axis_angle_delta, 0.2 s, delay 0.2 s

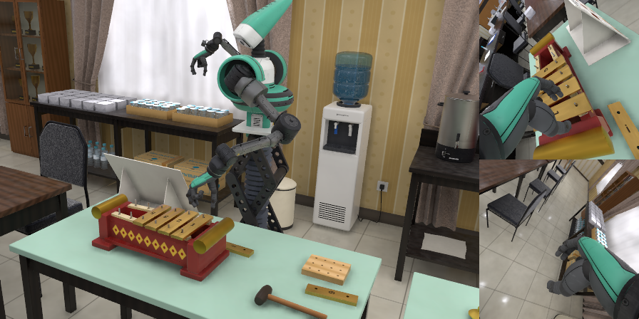R 445 -347 567, 1 1 -100, 98 -19 1, 54, tips 15 12 125, 24 81 125, 7 81 126, -10 40 66, -21 39 59. L -2 581 216, -9 2 -100, -100 0 9, 53, tips 15 -13 125, 24 -80 126, 6 -81 126, -10 -40 66, -21 -39 60. Base. Camera -603 1948 867, 31 -90 -30, -94 -34 4

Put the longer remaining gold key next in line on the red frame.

right position: 0.5 0.1 -0.1; rotation: -0.15 0.99 0.03 0.2; gripper: 5.3; thumb: 0.0 0.0 0.0; index: 0.0 0.0 0.0; middle: 0.0 0.1 0.0; ring: 0.0 0.0 -0.1; little: 0.0 0.0 0.0
left position: 0.3 0.1 0.0; rotation: -0.15 0.99 -0.07 0.2; gripper: 5.3; thumb: 0.0 0.0 0.0; index: 0.0 0.0 0.0; middle: 0.0 0.0 0.0; ring: 0.0 0.0 0.0; little: 0.1 0.0 0.0
base: -3.0 -0.7 1.5
